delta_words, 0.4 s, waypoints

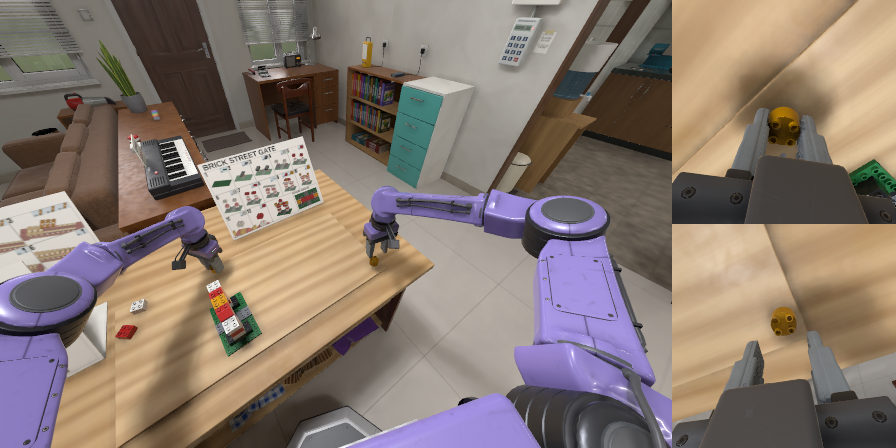R 136 586 468, 0 100 0, 92 0 38, 45. L -409 632 436, 0 100 0, 95 0 -32, 30. Base. Camera 671, 0 70 71, 100 0 0

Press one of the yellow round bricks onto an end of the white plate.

R near 1 L right 35 up 84 near 56 ccw 30 close 10 B500500500
